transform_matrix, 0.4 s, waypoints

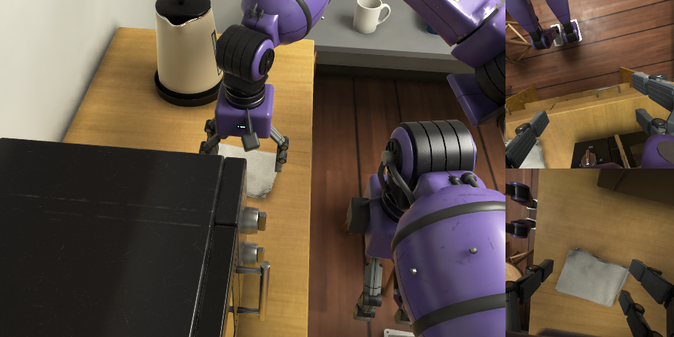R 577 -58 91, 0 0 -100, 100 -1 0, 112. L 364 177 156, 0 0 -100, 0 100 0, 128. Camera 515 506 756, 5 -64 -77, -100 -10 1
right matrix: 0.006 1.000 -0.002 0.577 1.000 -0.006 0.000 -0.058 0.000 -0.002 -1.000 0.091; gripper: 0.112
left matrix: -1.000 -0.001 0.000 0.364 -0.001 1.000 0.000 0.177 0.000 0.000 -1.000 0.156; gripper: 0.128

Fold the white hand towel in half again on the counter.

right matrix: -0.646 0.763 -0.001 0.572 0.763 0.646 0.000 -0.061 0.000 -0.001 -1.000 0.089; gripper: 0.054
left matrix: -1.000 -0.001 0.000 0.364 -0.001 1.000 0.000 0.178 0.000 0.000 -1.000 0.156
